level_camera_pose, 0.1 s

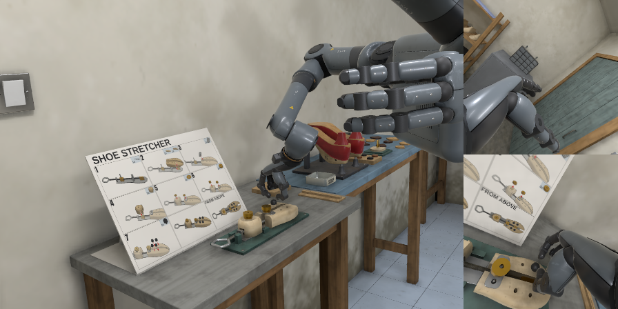R 97 405 1203, -2 100 2, -56 -3 83, 10, tips 16 26 106, 25 61 109, 6 45 64, -14 43 57. L 143 35 474, -89 5 45, 45 -1 89, 96, tips 17 13 122, 29 -106 123, 6 -107 125, -18 -107 121. Base. Camera 465, -1 22 98, 100 6 0
R524601551498600502444497583010t500500500i500500500m500500500r500500500 L536509369411505545545499589096t500500500i500500500m500500500r500500500 B500500500

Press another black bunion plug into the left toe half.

R524597552498600502441497581011t501502501i501503500m500500506r500498506
